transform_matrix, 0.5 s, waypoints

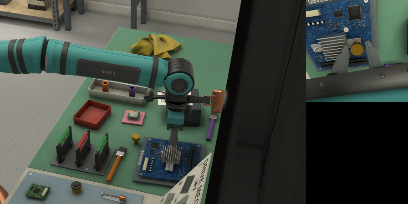R 839 222 63, -1 0 -100, -23 97 0, 33. Camera 1079 -896 1056, -21 77 -60, 96 29 3
matrix: -0.974 -0.225 -0.006 0.839 -0.225 0.974 0.000 0.222 0.005 0.002 -1.000 0.063; gripper: 0.033

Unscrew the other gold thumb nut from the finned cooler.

matrix: -0.476 0.880 0.001 0.840 0.880 0.476 0.001 0.222 0.001 0.001 -1.000 0.064
